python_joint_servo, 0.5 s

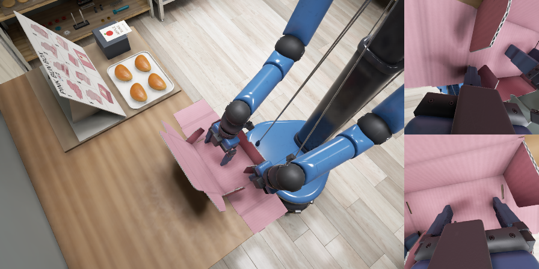R joints -21 20 76 -6 -81 21, 585 -47 918, 27 0 -96, 0 -100 0, 94. L joints -3 14 84 23 -94 5, 530 106 924, 5 -39 -92, -1 -92 39, 0. Torso joints 801. Base. Camera 868 263 1866, -26 -37 -89, -84 54 2
right.servo_j([-0.361, 0.347, 1.325, -0.097, -1.417, 0.365])
right.gripper.move(0.094)
left.servo_j([-0.050, 0.244, 1.463, 0.398, -1.635, 0.094])
left.gripper.move(0.000)
torso.move(0.801)
base.move(0.000, 0.000, 0.000)

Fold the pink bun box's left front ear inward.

right.servo_j([-0.359, 0.351, 1.275, -0.090, -1.381, 0.364])
left.servo_j([-0.099, 0.244, 1.453, 0.428, -1.643, 0.141])
torso.move(0.800)
